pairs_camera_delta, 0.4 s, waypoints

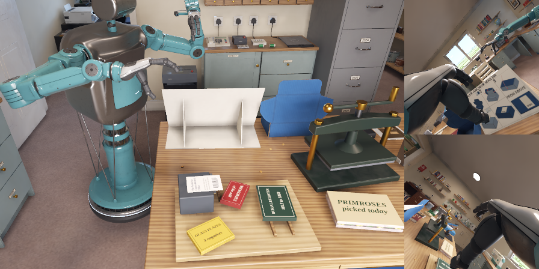R -123 -169 992, 77 56 31, 64 -64 -43, 96, tips 15 -18 120, 21 112 121, 4 112 122. L -35 -474 1442, 9 100 4, -14 -3 99, 83, tips 15 2 124, 21 -96 125, 4 -96 125. Base. Camera 755, -1 -85 -53

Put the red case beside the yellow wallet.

R: position x=+0 y=+0 z=+0 rotation rx=+0.0 ry=+0.0 rz=-0.1 thumb thumb_x=+0 thumb_y=+1 thumb_z=+0 index index_x=+0 index_y=+0 index_z=+0 middle middle_x=+0 middle_y=+0 middle_z=+0 | L: position x=+0 y=+0 z=+0 rotation rx=+0.1 ry=+0.0 rz=+0.0 grip=+1 thumb thumb_x=+0 thumb_y=+0 thumb_z=+0 index index_x=+0 index_y=+0 index_z=+0 middle middle_x=+0 middle_y=+0 middle_z=+0 | base forward=+27 left=-104 turn_left=+6.0
